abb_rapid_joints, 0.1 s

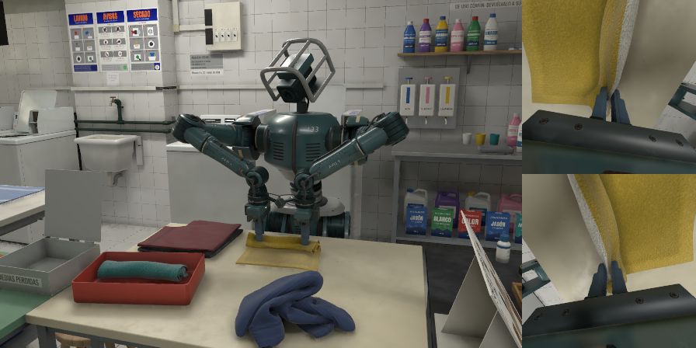R joints 106 22 -122 114 99 -61 -5, 351 -69 861, -8 0 -100, 100 -1 -8, 10. L joints 108 23 -126 117 99 -58 -5, 346 85 861, -8 0 -100, -100 -1 8, 9. Torso joints 372. Base. Camera 1731 385 1397, -93 -30 -22, -30 95 -2
T_ROB_R: MoveAbsJ [105.6,21.8,-122.3,114.2,98.9,-60.8,-4.6], vmax, fine, tool0;
T_ROB_R: g_MoveTo 10.0;
T_ROB_L: MoveAbsJ [108.4,23.4,-125.9,117.1,98.7,-57.7,-5.0], vmax, fine, tool0;
T_ROB_L: g_MoveTo 9.2;
Set_torso [372.2];
Set_base [0.0,0.0,0.0];

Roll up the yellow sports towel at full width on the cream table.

T_ROB_R: MoveAbsJ [102.7,22.4,-119.8,107.7,108.0,-65.3,-14.0], vmax, fine, tool0;
T_ROB_R: g_MoveTo 5.4;
T_ROB_L: MoveAbsJ [105.5,23.9,-123.5,110.5,108.4,-62.7,-14.9], vmax, fine, tool0;
T_ROB_L: g_MoveTo 5.1;
Set_base [0.0,0.1,0.0];
